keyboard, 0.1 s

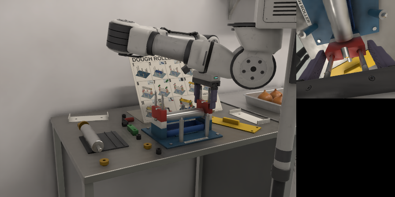R 218 290 1058, 0 100 0, -45 0 89, 85. Base. Camera 400, 0 25 97, 100 0 0

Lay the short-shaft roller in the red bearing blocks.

> a1 r10
